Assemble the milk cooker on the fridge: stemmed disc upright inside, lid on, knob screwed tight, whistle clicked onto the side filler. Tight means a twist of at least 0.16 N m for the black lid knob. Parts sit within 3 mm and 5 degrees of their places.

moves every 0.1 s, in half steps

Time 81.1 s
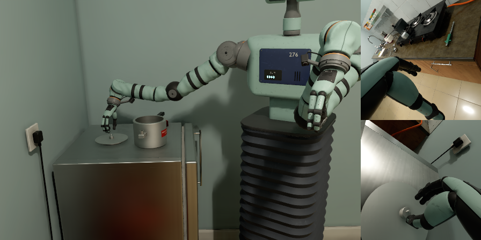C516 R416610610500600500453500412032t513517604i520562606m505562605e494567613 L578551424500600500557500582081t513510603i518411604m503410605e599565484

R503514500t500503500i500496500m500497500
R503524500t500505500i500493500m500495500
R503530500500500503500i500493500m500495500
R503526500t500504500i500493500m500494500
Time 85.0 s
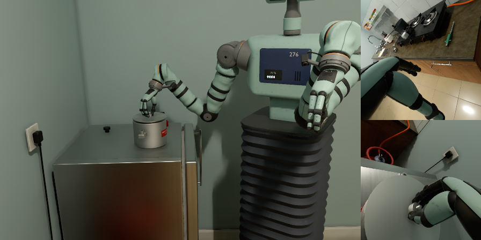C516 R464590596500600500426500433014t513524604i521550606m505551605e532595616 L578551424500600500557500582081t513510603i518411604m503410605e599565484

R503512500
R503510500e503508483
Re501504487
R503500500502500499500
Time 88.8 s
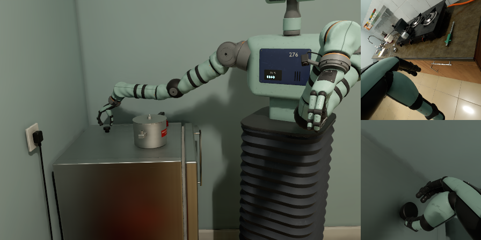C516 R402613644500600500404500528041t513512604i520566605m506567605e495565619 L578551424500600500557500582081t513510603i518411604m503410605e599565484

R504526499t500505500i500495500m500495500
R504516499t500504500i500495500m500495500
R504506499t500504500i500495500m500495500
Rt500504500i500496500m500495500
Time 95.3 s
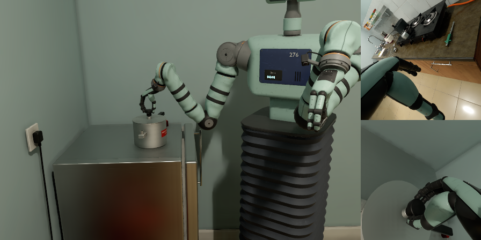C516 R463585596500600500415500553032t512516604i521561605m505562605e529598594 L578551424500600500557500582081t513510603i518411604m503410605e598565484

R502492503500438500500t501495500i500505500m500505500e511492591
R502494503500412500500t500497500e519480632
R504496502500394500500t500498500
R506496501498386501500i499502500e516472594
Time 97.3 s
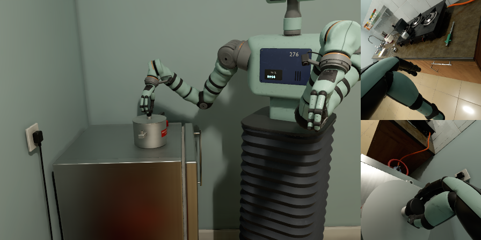C516 R464585597500600500442500418028t511519604i520559605m505560605e528584635 L578551424500600500557500582081t513510603i518411604m503410605e599565484

R502502499500616500500t504516496e540542463
R502502499500616500500e525532462
R503500500500616500500e507526455
R502502499501614502500e489526437
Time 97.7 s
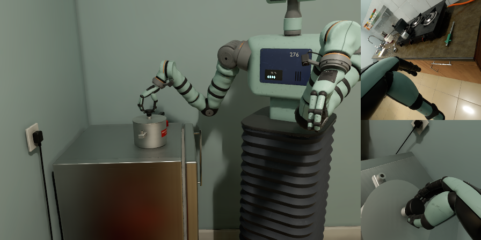C516 R464586597501600500400501493028t512519604i521559605m506559605e534591627 L578551424500600500557500582081t513510603i518411604m503410605e599565484

R500500500501612502500e478538385
R500500500501600502500e478538343
R500500497502580499500t502512498i499494499m500495499e484522346
R503500498502546499500t501504500i500498500m500498500e491508403
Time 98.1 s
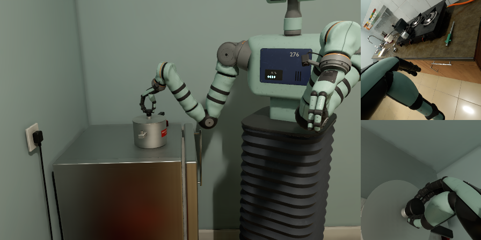C516 R463586597500600499418501557028t511518604i521559605m506560605e529597597 L578552423500600500557500582081t513510603i518411604m503410605e599565484

R502500499502516499500t501500500i500501500m500501500
R501498502502500499500t501499500i500501500m500501500
R503496500500490500500t501498500i500502500m500502500e504500502
R503494500501466502500t501498500i500503500m500502500e510500530
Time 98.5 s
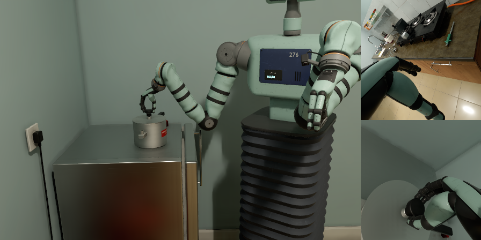C516 R463585597500600499418500557032t511516604i521561605m506561605e529598593 L578551424500600500557500582081t513510603i518411604m503410605e598565484

R502494499501438502500t501496500i500504500m500504500
R501494502500412500500e515488623
R504496502500392500500i500503500
R505496504499384498500t501499500m500501500e512472602
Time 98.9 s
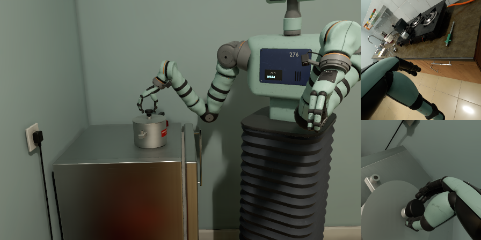C516 R464585597500600501401501486039t512513604i521565605m506565605e533595615 L578551424500600500557500582081t513510603i518411604m503410605e599565484

R504496502497384500500i499501500m500501500e497474564
R503496498497384500500e482472550
R502496499497384500500
R503494500498384501500e456452549
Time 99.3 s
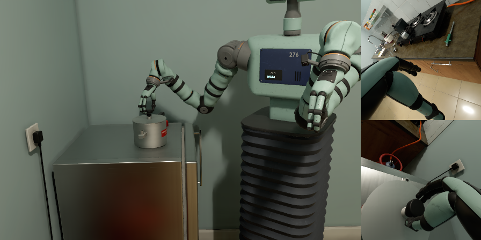C516 R464585596500600501448501414040t513512604i520566605m506566605e529588629 L578551423500600500557500582081t513510603i518411604m503410605e599565484

R504494502498386501500t500503500i500497500m500497500e449448542
R502494503497400500500t500505500i500495500m500495500e451438545
R501494502499422498500t500505500i500495500m500495500e460434547
R503496500500456500500t500505500i500495500m500495500
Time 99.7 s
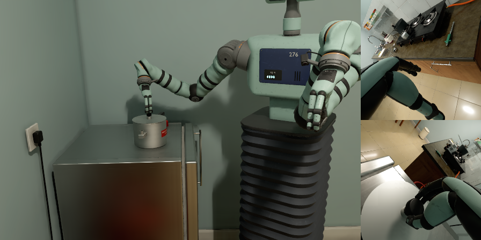C516 R463585597500600500510500401032t513516604i520561605m506562605e519575639 L578551424500600500557500582081t513510603i518411604m503410605e599565484

Rt500504500i500495500m500495500
Rt500502500i500499500m500499500
Rt500508498i500497499m500497498
R504496502500506500500t501515496i499494498m500495497
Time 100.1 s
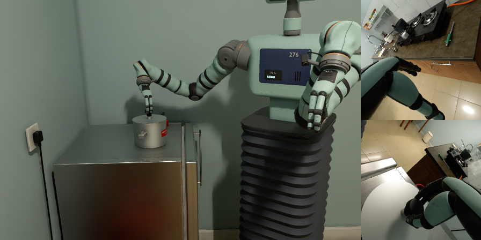C516 R464585597500600500515500401029t513518604i520560605m505560605e518574639 L578551423500600500557500582081t513510603i518411604m503410605e599565484

R503498500500532500500t501517496i499493498m500493498
R503500500500564500500i499492498m500492498
R504502499500590500500e552554472
R502504499500608500500m499492498e556560462
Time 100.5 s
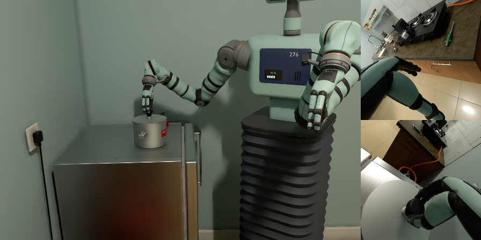C516 R464585597500600500462500408028t511519604i520559605m506559605e525581637 L578551424500600500557500582081t513510603i518411604m503410605e599565484

R502502499500614500500e551552461
R502502499500614500500e541542461
R500504500500616500500e528534460
R501502502501616502500t504516496e510528456
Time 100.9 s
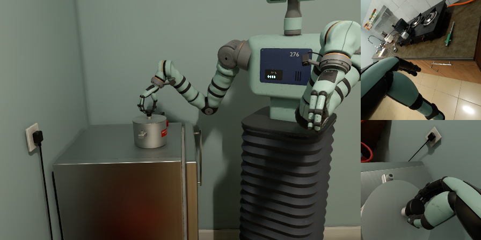C516 R464585597501600500408501461028t511518604i520559605m505559605e534590629 L578551424500600500557500582081t513510603i518411604m503410605e599565484

R500502500501616502500e490528435
R500502500500614500500
R500502500500600500500e478536358
R500500500501580502500t502512497i499494499m500495498e486526347
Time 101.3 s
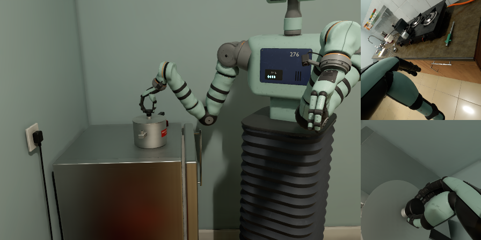C516 R463585597500600499412500548028t512518604i520559605m505559605e530596607 L578551423500600500557500582081t513510603i518411604m503410605e599565484

R502500499502546499500t501504500i500498500m500498500
R502502499502516499500t500499500i500501500m500501500e499502464
R503500500503500500500i500501500m500501500
R503498500502490499500t501498500i500502500m500502500
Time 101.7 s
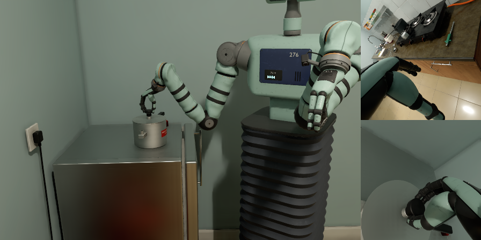C516 R463586597500600500419500558031t512516604i520561605m505561605e529598594 L578551424500600500557500582081t513510603i518411604m503410605e598565484

R503494500500466500500t501498500i500503500m500502500
R503492500500438500500t500496500i500504500m500504500
R503494500500412500500t500497500i500502500m500503500e516484624
R504496502500392500500i500502500m500503500e521472635
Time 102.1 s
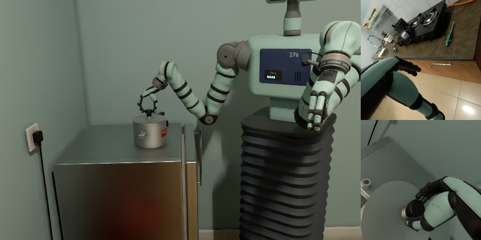C516 R463585596501600501400500508038t512513604i520564605m505565605e531596610 L578551423500600500557500582081t513510603i518411604m503410605e598565484

R505496504499384498500e514472598
R503494500497384500500
R502496499496384501500i500501500e485470551
R502496499497384500500e469466540
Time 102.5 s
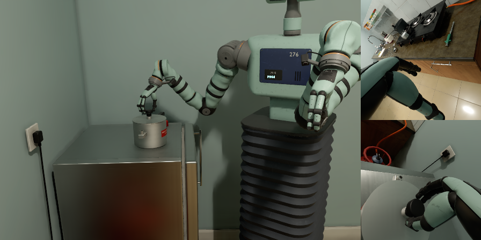C516 R464585596501600501431501428040t512513604i520565605m505566605e531590627 L578551424500600500557500582081t513510603i518411604m503410605e599565484

R503494500498384501500
R504494502498388501500t501503500i500498500m500498500e450446544
R502494503497402500500t501505500i500495500m500495500
R502496503497420500500e458440538
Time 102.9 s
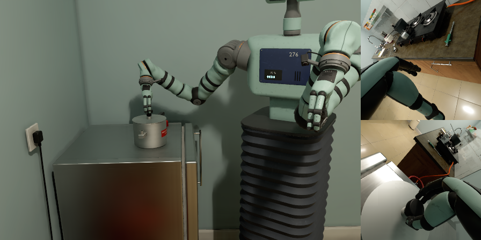C516 R463585597500600500504500400034t513516604i520562605m505563605e521579636 L578551424500600500557500582081t513510603i518411604m503410605e599565484

R503496500500454500500t500504500i500496500m500495500
R503496500500484500500t500499500i500496500m500495500
R503496500500498500500i500501500
R503496500500508500500t500504500i500499500m500499500
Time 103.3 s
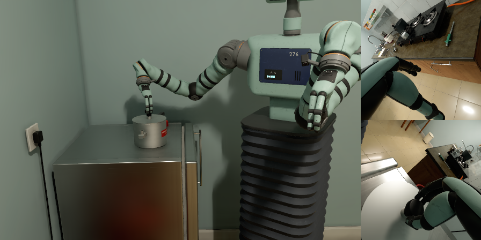C516 R464585597500600500516500401032t513515604i520560605m505559605e518573639 L578551423500600500557500582081t513510603i518411604m503410605e599565484

R503498500500536500500t500512498i499497499m500498499
R503502500500566500500t501514497i499495499m500497498e538546480
R504502499500590500500m500496498
R504502499500608500500t502512497i499494499m500494498e555558463
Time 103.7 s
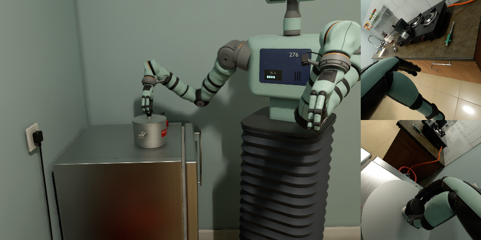C516 R464586597501600500461501408028t511518604i520560605m505560605e525581637 L578551424500600500557500582081t513510603i518411604m503410605e599565484

R502502499501614502500t503514497e552554455
R502502499501614502500i499493499m500493498e541542458
R502502499500614500500t503515497e528534460
R500502500500616500500e509528454
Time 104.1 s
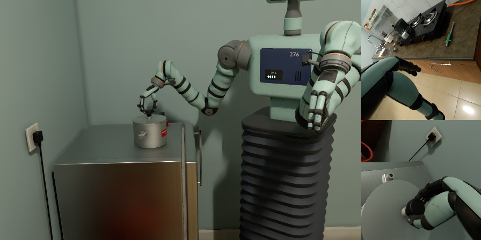C516 R464586597501600500404501471028t511518604i520559605m505559605e534590628 L578551424500600500557500582081t513510603i518411604m503410605e599565484

R501502502500616500500e491528433
R500500500501612502500e479538382
R500500500501598502500e480536349
R502500499501580502500t502511498i499495499m500495499e485520353
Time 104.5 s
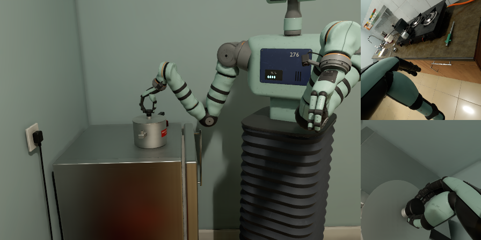C516 R463586597499600499412500548028t512518604i520559605m505559605e530597604 L578551423500600500557500582081t513510603i518411604m503410605e599565484

R502500499502548499500t501504500i500499500m500498500
Rt501500500i500501500m500501500
R503500500502500499500t501499500i500502500
R503498500502490499500t501498500i500502500m500502500
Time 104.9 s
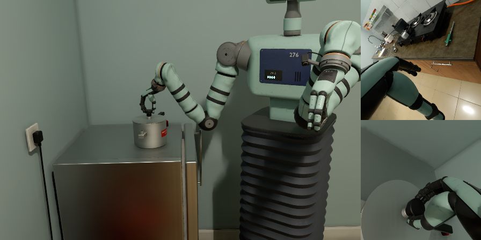C516 R463586597500600500419500558032t512516604i520561605m505561605e529598592 L578551424500600500557500582081t513510603i518411604m503410605e598565484

R503494500500466500500t501498500i500502500m500502500e509500526
R502492499501438502500t501497500i500503500m500504500
R501494502501412502500m500503500
R504496502500392500500i500503500
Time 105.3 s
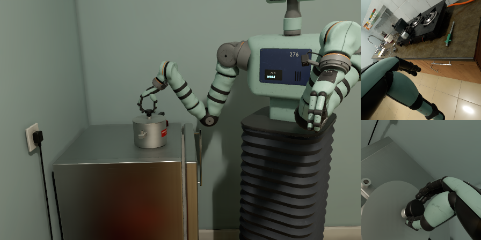C516 R463585596500600501400500508038t513514604i520564605m505564605e532597606 L578551423500600500557500582081t513510603i518411604m503410605e599565484

R504496502499386498500m500501500
R504496502497384500500m500501500e495472575
R503496500497384500500e482472553
R502496499497384500500
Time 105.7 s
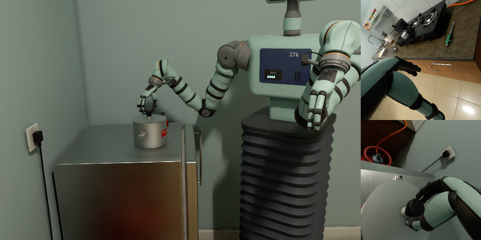C516 R463585596500600501431501428039t513513604i520566605m505565605e531591624 L578551424500600500557500582081t513510603i518411604m503410605e599565484

R503494500497386500500e458452551
R504494502498388501500t500503500i500497500m500498500
R504496502498400501500t500505500i500495500m500496500e454436553
R502496503499420498500m500496500e460432554
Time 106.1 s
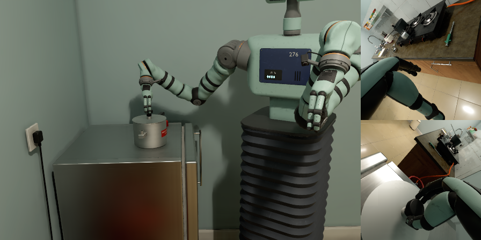C516 R464585596499600500497500400035t513515604i520563605m505564605e521579636 L578551424500600500557500582081t513510603i518411604m503410605e599565484

R501496502499456498500t500504500i500495500m500496500
R503496500t500499500i500495500m500496500
Ri500501500m500496500
Rt500503500i500499500m501500500
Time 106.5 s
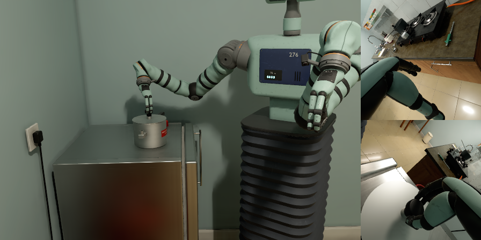C516 R464585596500600500516500401032t513515604i520560605m505559605e518573640 L578551423500600500557500582081t513510603i518411604m503410605e599565484

Rt500511498i500497499m500498499
R503496500500506500500t501514498i499494499m500497499
R503498500500532500500t500510498i499495499
R503502500501564502500t501510498i499495499m500496499
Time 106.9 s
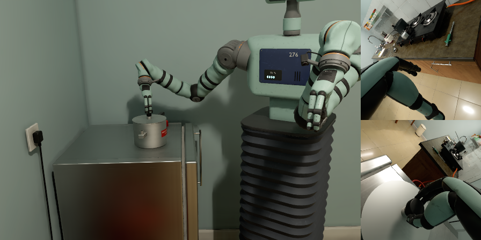C516 R464585597500600500499500400029t513518604i520560605m505560605e520575639 L578551424500600500557500582081t513510603i518411604m503410605e599565484

R504502499501590502500t501511498i499494499m500495499e553552474
R502504499500608500500t502513497i499493498m500494498
R500504500500616500500t503515497m500493498e552552462
R501502502500616500500e541544461
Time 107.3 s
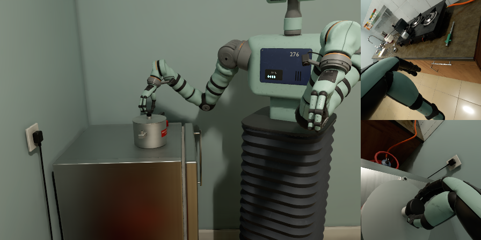C516 R464586597500600500426501433028t512518604i520559605m505559605e531586634 L578551424500600500557500582081t513510603i518411604m503410605e599565484

R500502500500616500500i499493499e526534461
R502502499500616500500e508528457
R503502500501616502500e490530435
R501502502501612502500
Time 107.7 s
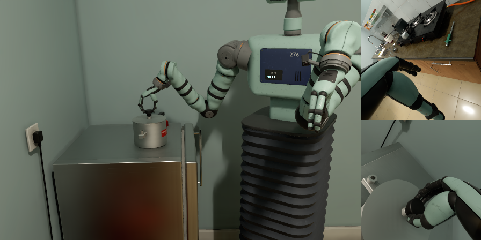C516 R464586597500600500400500504028t512519604i520559605m505560605e532592623 L578551424500600500557500582081t513510603i518411604m503410605e599565484

R500502500501600502500e478538358
R500500500501580502500t502511498i499494499m500495499e485528343
R502502499502546499500t501504500i500498500m500498500
R503502500t501500500i500501500m500501500
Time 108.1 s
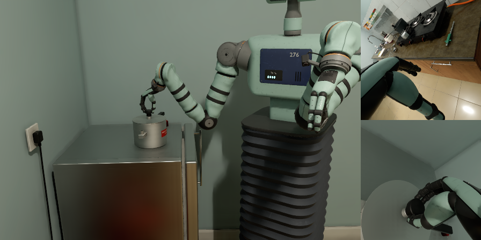C516 R463586597500600500420500559029t512518604i520560605m506560605e529598595 L578552423500600500557500582081t513510603i518411604m503410605e599565484

R501500502t501499500i500502500m500501500
R501498502500490500500t501498500i500502500m500502500
R503494500500464500500t500498500i500503500m500502500
R503492500500438500500t500496500i500504500m500504500
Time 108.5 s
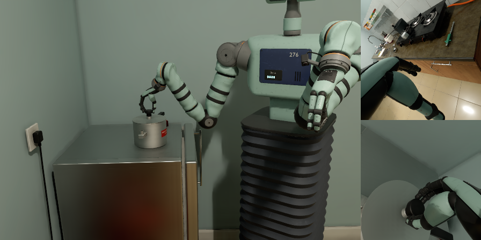C516 R463586597500600500413500549034t513515605i520562605m506562605e530598599 L578551424500600500557500582081t513510603i518411604m503410605e598565484

R503494500500412500500e519484618
R504496502500392500500t500498500e522474622
R504496502498386501500i500501500
R503496500497384500500e501472563
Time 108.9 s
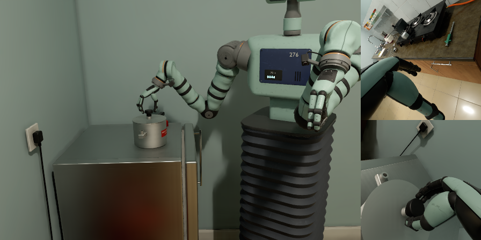C516 R464586597501600501406501465040t513513605i520565605m506565605e533593623 L578551424500600500557500582081t513510603i518411604m503410605e598565484

R503494500497384500500e482472543
R502494499497384500500
R503496500497384500500e457454543
R504494502497388500500t500503500i500497500m500497500
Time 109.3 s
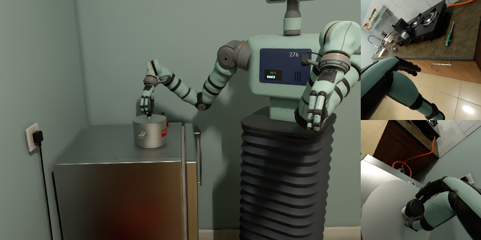C516 R464585596500600501468501405040t513513605i520565605m506565605e527584633 L578551423500600500557500582081t513510603i518411604m503410605e599565484

R504494502498402501500t500506500i500495500m500495500
R503496500498420501500i500495500
R503496500498454501500t500505500i500495500m500495500
R503496500500484500500t500499500i500495500m500495500
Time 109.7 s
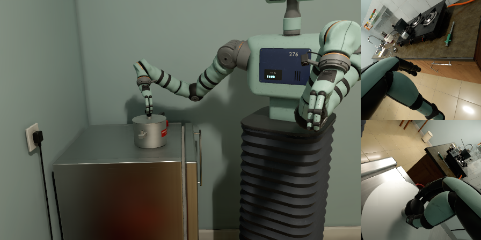C516 R464585597500600500517500401030t513517605i520560606m505560605e518574639 L578551424500600500557500582081t513510603i518411604m503410605e599565484

Rt500502500i500499500m500499500
R503496500500508500500t500509498i499497499m500497499
R503498500500536500500t501517496i499495498m500496498
R503500500500564500500t501518495i499493498m500494497
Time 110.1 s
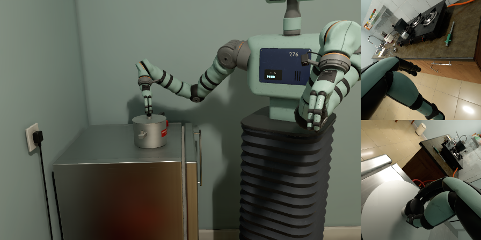C516 R464586597500600501498501400028t513518604i520559605m506560605e520576639 L578551424500600500557500582081t513510603i518411604m503410605e599565484

R503502500500590500500t501517496i499492498m499492497
R502502499500608500500e557558466
R502502499500614500500e551556458
R500502500500616500500m500492498e542544459
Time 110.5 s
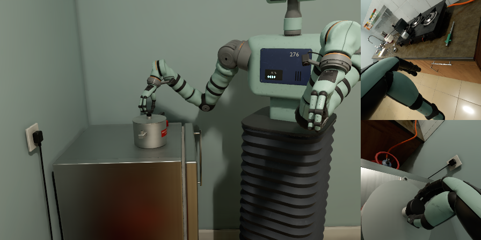C516 R464586596501600500434501425028t512519604i520559605m505560605e531586633 L578551424500600500557500582081t513510603i518411604m503410605e599565484

R500502500501616502500e528534460
R503502500501614502500e510528456
R501502502500616500500e490528435
R500502503498614501500e478538385
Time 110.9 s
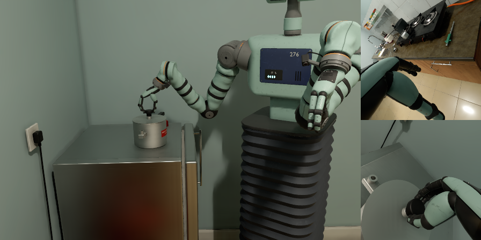C516 R463586597500600499401501515028t512518604i520559605m505560605e533592622 L578551423500600500557500582081t513510603i518411604m503410605e599565484

R500500500501600502500
R502500499503580500500t502513497i499494499m500494498e484522356
R502500499502546499500t501504500i500498500m500498500
R503500500502516499500t500499500i500501500m500501500e499502464
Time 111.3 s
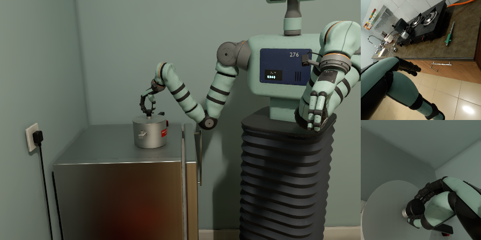C516 R463586596500600499420500560029t511518604i520559605m505560605e529598594 L578552423500600500557500582081t513510603i518411604m503410605e599565484

R504500502503500500500i500501500m500501500
R504498502502490499500t501498500i500502500m500502500
R503494500500466500500t501498500i500502500m500502500
R502492499500438500500t500496500i500504500m500504500
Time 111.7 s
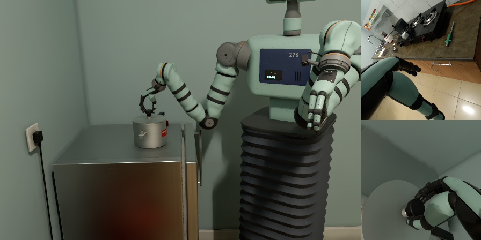C516 R463586597500600500413500550033t512516604i521561605m505562605e530598597 L578551423500600500557500582081t513510603i518411604m503410605e598565484

R501494502500410500500t500497500m500503500e517484619
R504496502500392500500i500503500
R505496504500386500500t501499500m500501500e515472603
R504496502497384500500e499474567
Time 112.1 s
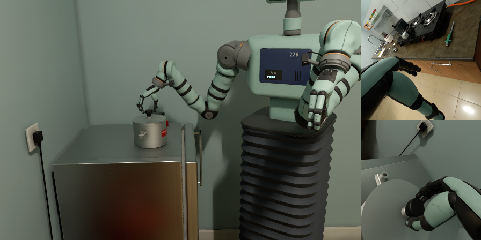C516 R464586597501600501406501465039t512513604i521565605m505565605e533593621 L578551424500600500557500582081t513510603i518411604m503410605e599565484

R502496499497384500500e482470550
R502496499497384500500i499501500e468462545
R503494500497384500500
R504494502498386501500t500503500i500497500m500497500e448446545
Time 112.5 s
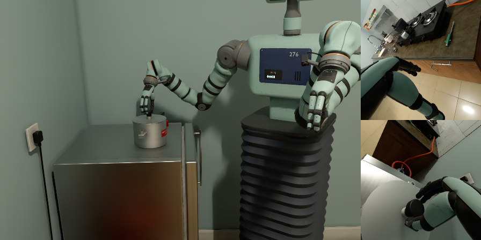C516 R464585596500600501468501405040t513513604i520566605m505566605e527585632 L578551423500600500557500582081t513510603i518411604m503410605e599565484

R504496502498400501500t500505500i500495500m500495500
R503496500497420500500t500505500
R503494500499456498500t500504500i500495500m500495500e476460525
R503494500500486500500t500499500i500496500m500495500
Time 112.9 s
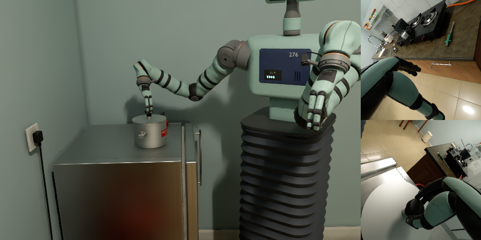C516 R464585597500600500516500401031t513517605i520560605m505560605e518574639 L578551424500600500557500582081t513510603i518411604m503410605e599565484

Ri500496500m500498500
Rt500505500i500499500
Rt500513498i500498500m500497499
R501498502500506500500t501519496i499495499m500494498
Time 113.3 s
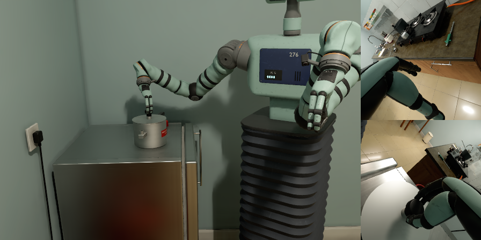C516 R464585597500600500516500401029t513518605i520559606m505559605e518574639 L578551424500600500557500582081t513510603i518411604m503410605e599565484

R503500500500534500500i499494498m500493497
R503500500500564500500t501517496i499491498m500491497
R503502500500590500500e550556471
R502504499500608500500t502517496e555562457
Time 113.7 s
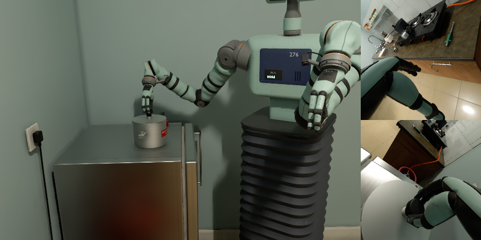C516 R464586597500600500462500408027t512518604i520558605m506559605e525581636 L578551424500600500557500582081t513510603i518411604m503410605e599565484

R502504499500614500500e553552457
R503504500500616500500e542542459
R503504500500616500500e527534458
R501502502501616502500e509530451
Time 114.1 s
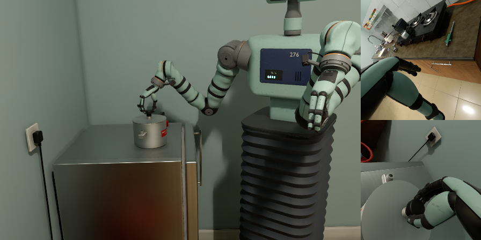C516 R463586596501600500404501471027t511518604i521558605m506559605e534590628 L578551423500600500557500582081t513510603i518411604m503410605e599565484

R501502502501616502500e492528431
R501502502500614500500t504518496e480534391
R501502502500600500500
R502502499503580500500t503513497i499494498m499493498e486520365
